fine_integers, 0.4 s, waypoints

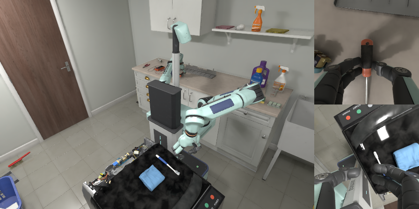R -387 -348 1091, 0 16 -99, -87 49 8, 31, tips 0 -28 159, 15 26 160, -15 25 160. L 807 575 929, 24 9 -97, 24 -97 -3, 24, tips 0 24 177, 15 -23 178, -15 -22 177. Camera -961 -733 1869, 59 60 -54, 69 -73 -6
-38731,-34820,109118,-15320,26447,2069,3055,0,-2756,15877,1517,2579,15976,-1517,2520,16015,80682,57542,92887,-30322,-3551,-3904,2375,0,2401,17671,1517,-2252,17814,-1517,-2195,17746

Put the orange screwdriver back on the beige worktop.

-38789,-34818,109107,-15212,26522,2058,3013,0,-2732,15865,1517,2511,16011,-1517,2508,16023,80709,57538,92464,-30315,-3559,-3950,846,0,1703,17387,1517,-1453,17574,-1517,-1691,17620
